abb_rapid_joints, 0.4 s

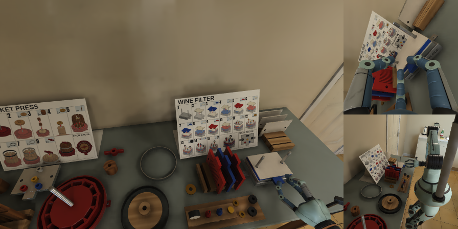R joints 84 55 137 96 87 -13, 247 -284 945, 99 3 -17, -17 -2 -99, 31, tips 0 -24 146, 20 12 147, -20 11 146. Torso joints 304. Base. Head -9 44. Camera 51 197 1561, 71 -11 -69, -15 -99 0
MoveAbsJ [83.7,54.9,137.3,95.5,87.1,-13.1], vmax, fine, tool0;
g_MoveTo 31.2;
Set_thumb [0.0,-23.9,146.1];
Set_index [20.4,12.0,146.5];
Set_middle [-20.3,11.4,146.1];
Set_torso [304.1];
Set_base [0.0,0.0,0.0];
Set_head [-8.9,43.7];

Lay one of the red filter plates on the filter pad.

MoveAbsJ [82.0,42.0,139.1,86.7,75.9,-9.3], vmax, fine, tool0;
g_MoveTo 31.7;
Set_thumb [0.0,-24.1,146.1];
Set_index [20.8,12.3,146.5];
Set_middle [-20.7,11.5,146.1];
